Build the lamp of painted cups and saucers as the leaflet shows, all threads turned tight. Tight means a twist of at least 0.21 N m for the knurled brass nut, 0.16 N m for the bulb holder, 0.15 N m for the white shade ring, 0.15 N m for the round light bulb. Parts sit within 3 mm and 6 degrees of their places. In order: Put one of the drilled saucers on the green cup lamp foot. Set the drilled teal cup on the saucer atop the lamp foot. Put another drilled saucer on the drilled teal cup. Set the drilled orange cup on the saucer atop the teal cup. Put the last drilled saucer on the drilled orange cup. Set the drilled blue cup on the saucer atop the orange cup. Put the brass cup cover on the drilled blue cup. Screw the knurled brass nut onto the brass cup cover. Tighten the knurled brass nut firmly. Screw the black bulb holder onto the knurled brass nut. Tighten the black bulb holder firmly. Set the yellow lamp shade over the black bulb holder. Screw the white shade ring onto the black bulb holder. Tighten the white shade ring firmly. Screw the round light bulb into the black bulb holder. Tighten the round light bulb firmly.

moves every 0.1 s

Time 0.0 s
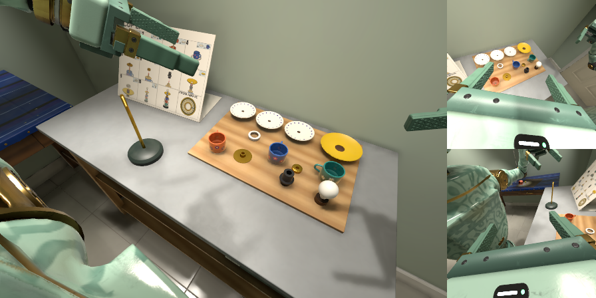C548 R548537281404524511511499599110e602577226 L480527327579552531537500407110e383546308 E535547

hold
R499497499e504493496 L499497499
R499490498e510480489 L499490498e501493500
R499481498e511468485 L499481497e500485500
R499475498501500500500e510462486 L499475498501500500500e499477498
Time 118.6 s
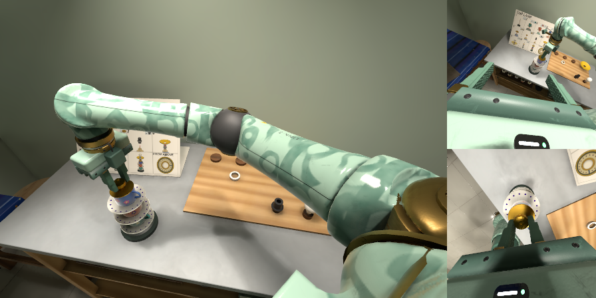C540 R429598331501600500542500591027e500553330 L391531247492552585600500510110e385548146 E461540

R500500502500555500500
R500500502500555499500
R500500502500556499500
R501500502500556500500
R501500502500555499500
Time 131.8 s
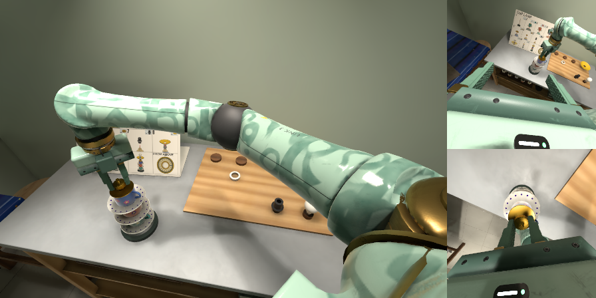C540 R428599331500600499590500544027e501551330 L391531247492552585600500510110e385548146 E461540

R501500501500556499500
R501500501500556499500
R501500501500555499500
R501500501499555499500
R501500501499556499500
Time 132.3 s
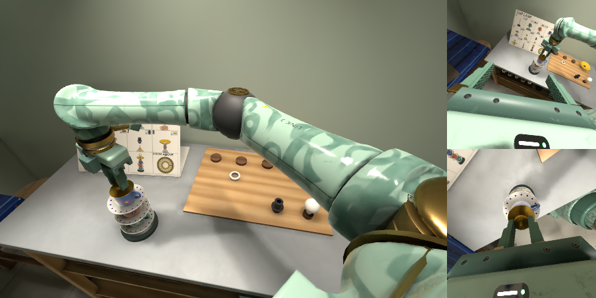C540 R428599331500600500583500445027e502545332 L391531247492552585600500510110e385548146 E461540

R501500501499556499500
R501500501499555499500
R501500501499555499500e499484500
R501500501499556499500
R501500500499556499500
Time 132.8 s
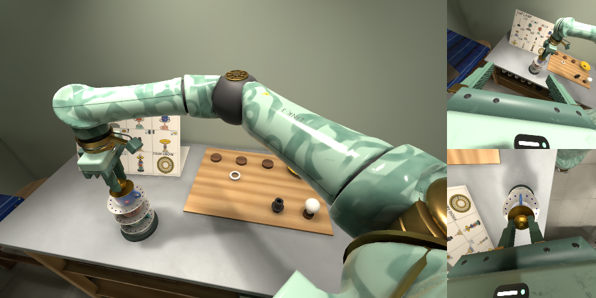C540 R429599331500600500494500400027e501537332 L392530247492552585600500510110e385548146 E461540

R501500500499555499500
R501500500499555499500
R501500500499555499500
R501500500499555499500
R501501500499555499500
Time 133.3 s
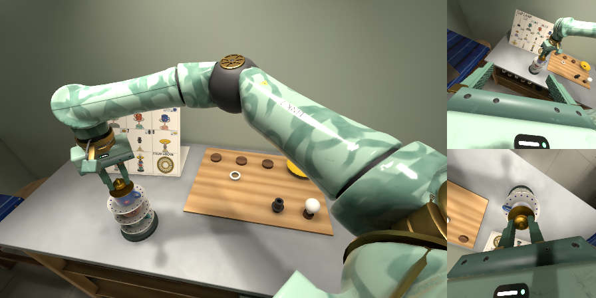C540 R429599331500600500416500446027e500531330 L392530247492552585600500510110e385548146 E461540

R501501500499555499500e496485495
R500501500500552499500
R500501500500533499500
hold
R501501500500503500500
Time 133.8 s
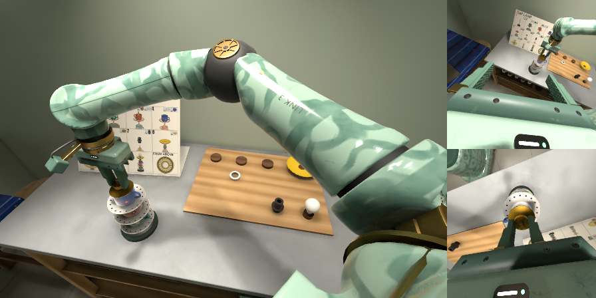C540 R429599331501600499403501523027e499525328 L392530247492552585600500510110e385548146 E461540

hold
hold
R500501500500501500519
hold
hold
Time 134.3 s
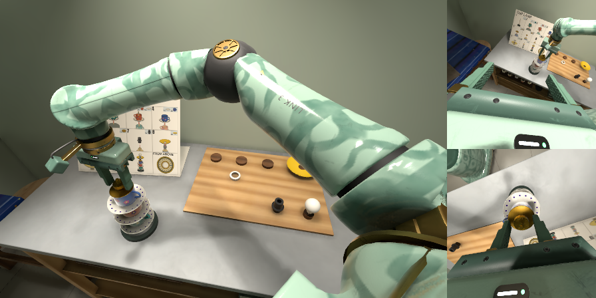C540 R429599331501600499403501524046e499525328 L392530247492552585600500510110e385548146 E461540

hold
hold
hold
R501486500500487500500
R503473500500474500503
R515473501500468501500
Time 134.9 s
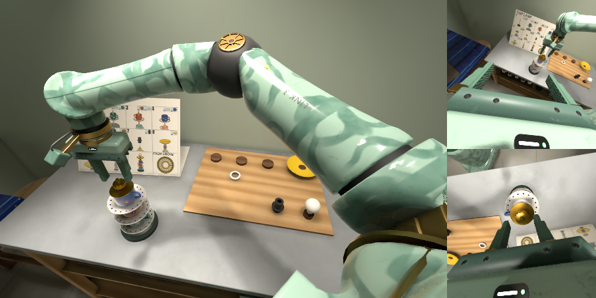C540 R430592331501600499400501499049e500523329 L392530247492552585600500510110e385548146 E461540

R530480502500466500500
R542494504500465500500
R548507505500465500500
R550512505500465500500
R551513505500465499500
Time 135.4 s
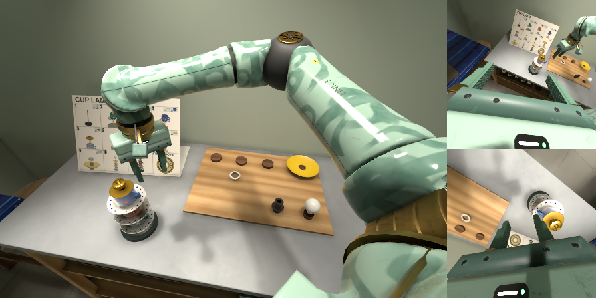C540 R451591333500600500418500442049e523525340 L392530247492552585600500510110e385548145 E461540

R551514505500465499500
R551514505500465499500
R551513505500465499500
R551513505500465499500
R551514505500465499500
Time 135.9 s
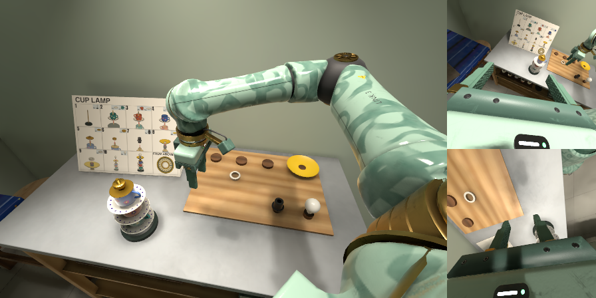C540 R481599337500600500479500402049e550534343 L392530247492552585600500510110e385548146 E461540

R551514505499465499500
R551513505500465500500
R550513505500466500500
R550513505500466499500
R550513505500465499500
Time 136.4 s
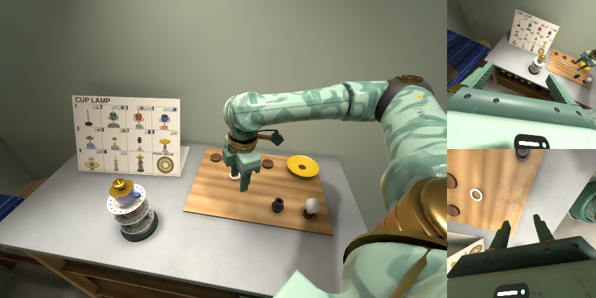C540 R509606340500600499544499410049e578541335 L392530247492552585600500510110e385548146 E461540

R550513505500465500500
R550513504500465500500
R549515505501465499500
R545519505501465499500
R537528504500464500500
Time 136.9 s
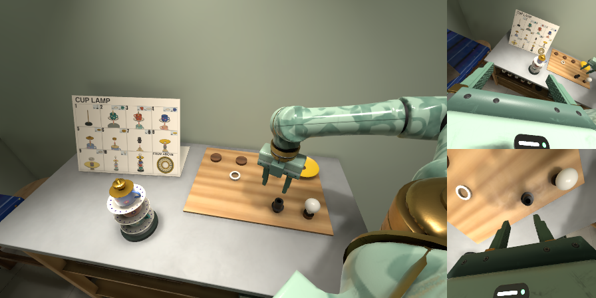C540 R533614343501600499587499451049e599541320 L392530247492552585600500510110e385548146 E461540

R527536503500466500500
R515533502501475500500
R505525501501484500500
R500513500500492500500
hold
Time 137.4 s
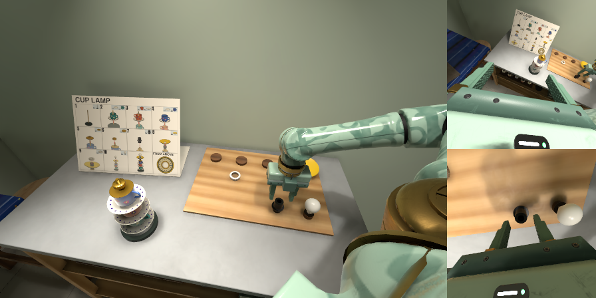C540 R540629344501600499600499491049e600542319 L392530247492552585600500510110e385548145 E461540

R500500499
hold
R500501500
R500507500
R500514500
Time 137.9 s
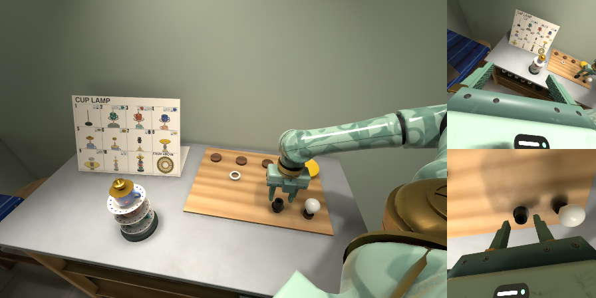C540 R540631344500600499600499490049e600543319 L392530247492552585600500510110e385548146 E461540

R500516501
R499514501501500500500
R500511500
R500508500
R500504499
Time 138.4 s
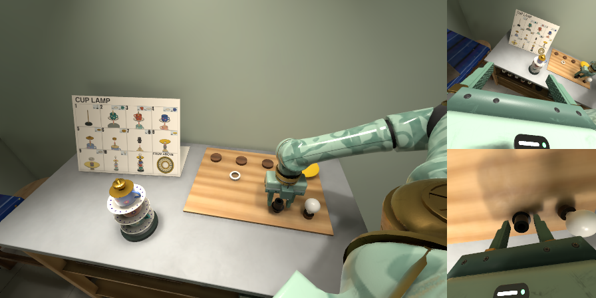C540 R540638344501600500600499490049e598544322 L392530247492552585600500510110e385548146 E461540

hold
hold
R500500500500500500460
R500500500500500500460
R500499500500500500472
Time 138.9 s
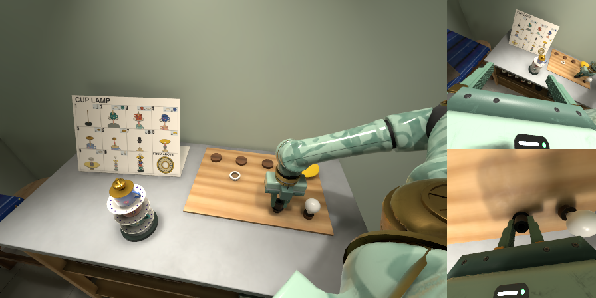C540 R540638344501600500600499490027e597545322 L392530247492552585600500510110e385548146 E461540

hold
hold
R501500500
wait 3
R500488499500497500500
R499476499500494500500
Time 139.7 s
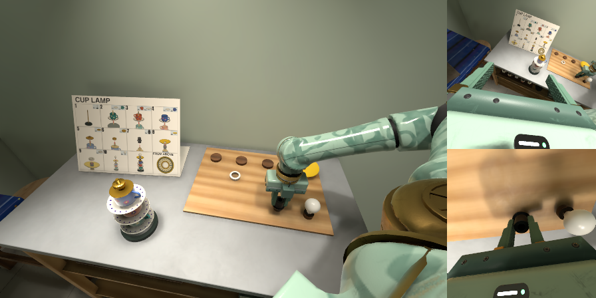C540 R540635344501600500600499493027e598544321 L392530247492552585600500510110e385548145 E461540

R496470499500489500500
R491468499500484500500
R483471498499482500500
R476475497499482500500
R470479497500482500500
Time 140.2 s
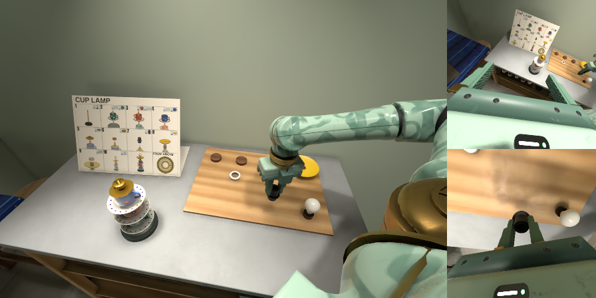C540 R531619343500600499597500524027e598542321 L392530247492552585600500510110e385548146 E461540

R466482497500482500500e479501520
R464483496500482500500e474498522
R464483496500482500500
R465483496500482500500
R465483497500482500500
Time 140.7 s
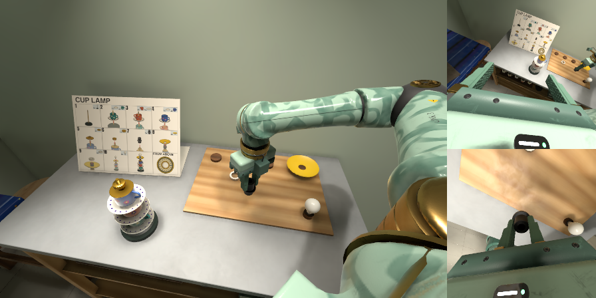C540 R514611341501600500585499553027e584542332 L392530247492552585600500510110e385548146 E461540

R465484496500482500500
R464483496500482501500
R465483496499482501500
R465483497500482500500
R465483497500482500500
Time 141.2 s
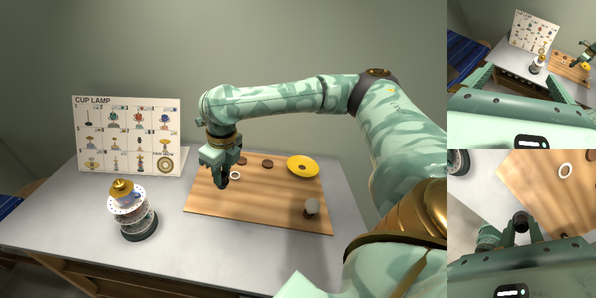C540 R492601339501600500558500581027e566540340 L392530247492552585600500510110e385548146 E461540

R465483496500482501500
R465483496500482501500
R465483496500483500500
R465483496500483500500
R465483497500482501500
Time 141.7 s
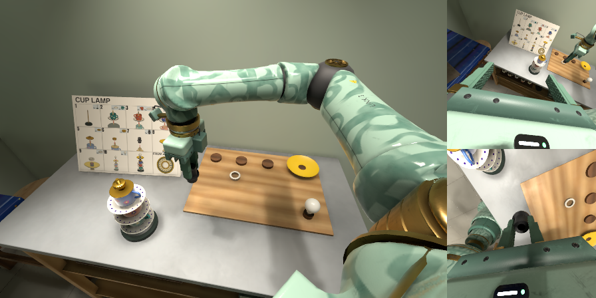C540 R474593337501600499531500595027e546536344 L392530247492552585600500510110e385548146 E461540

R465483497500482501500
R465483496501482501500
R465483496501482501500
R465484496500482501500
R465486496500482500500
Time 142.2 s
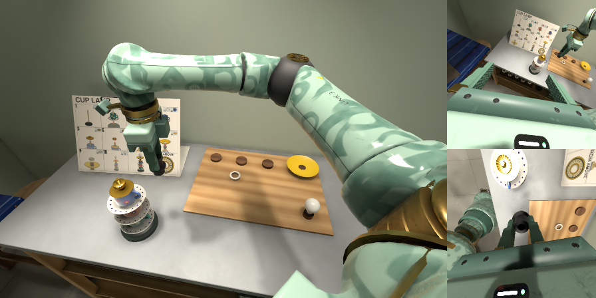C540 R453583335501600499493501600027e527534342 L392530247492552585600500510110e385548146 E461540

R464489497500482501500
R463495497501482501500
R465500497501483501500
R471503497501488501500
R479503498500492501500
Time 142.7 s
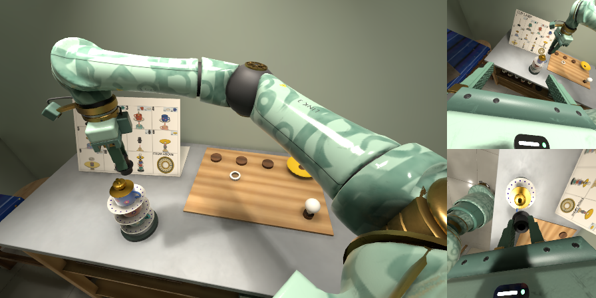C540 R436581333501600499466501594027e508535335 L392530247492552585600500510110e385548146 E461540

R490502499
R498501500
hold
hold
R494502498
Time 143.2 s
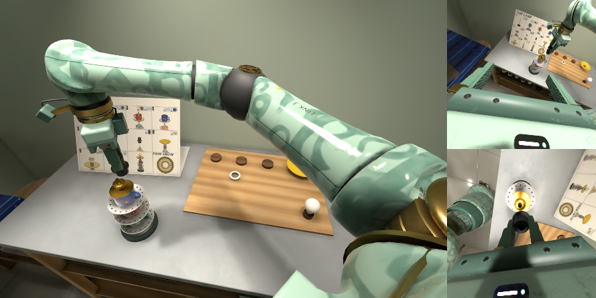C540 R433582333500600499463501593027e505536334 L392530247492552585600500510110e385548146 E461540

R489505496
R489507496501500500500e490500494
R493508497
R497506498
R500504500
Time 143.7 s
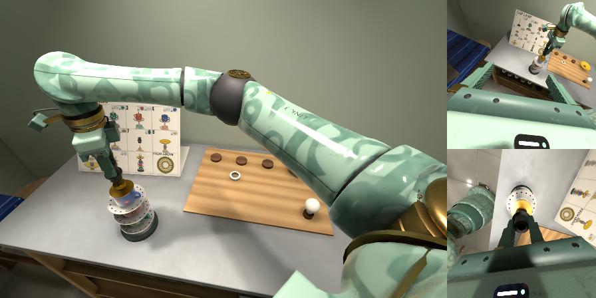C540 R428586331500600500462500593027e501537331 L392530247492552585600500510110e385548146 E461540

R501503500
R501503500
R500504499
R500506499
hold
hold
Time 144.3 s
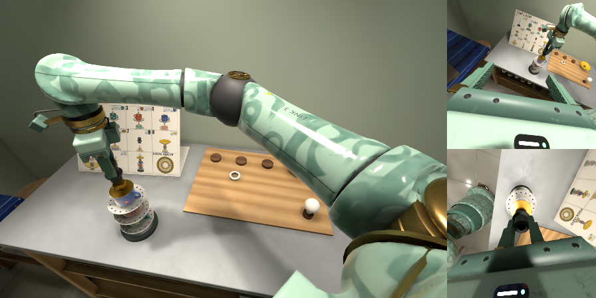C540 R428586331500600500462500593027e500538331 L391530247492552585600500510110e385548146 E461540

R501500500
R501495500
R502489500
R504486500
R509490502
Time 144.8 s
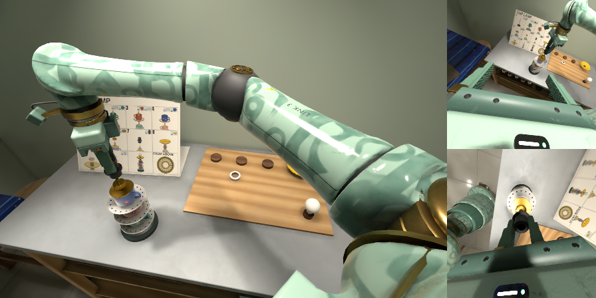C540 R430582332500600500462500593027e501536332 L392530247492552585600500510110e385548146 E461540

R512496504
R509499504
hold
hold
hold
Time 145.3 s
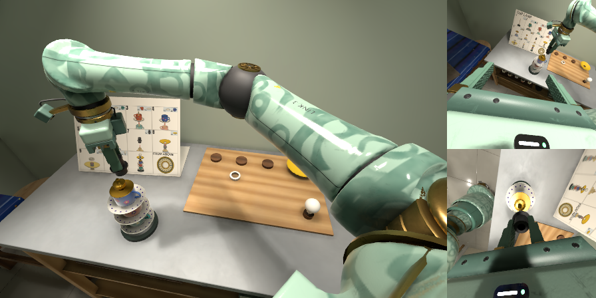C540 R432582333500600500462500593027e505535333 L392530247492552585600500510110e385548146 E461540

R495502498
R490505496
R490507495
R493508497
R497507498
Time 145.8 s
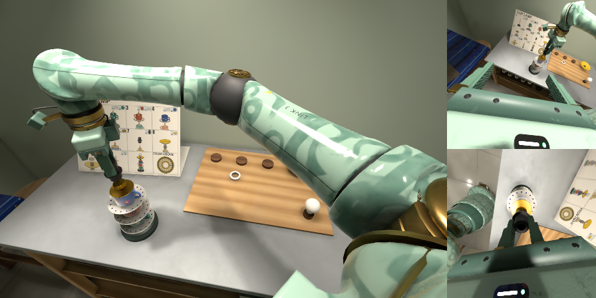C540 R428585331501600500462501593027e501537331 L392530247492552585600500510110e385548146 E461540

R500504500
R501503500
R501503499
R501504499
R500505499
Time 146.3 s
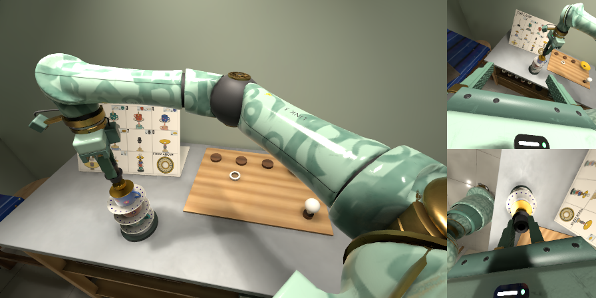C540 R428586331500600500463500593027e501538331 L391530247492552585600500510110e385548146 E461540

hold
R500505500
R500501500
hold
R499501500499504500500
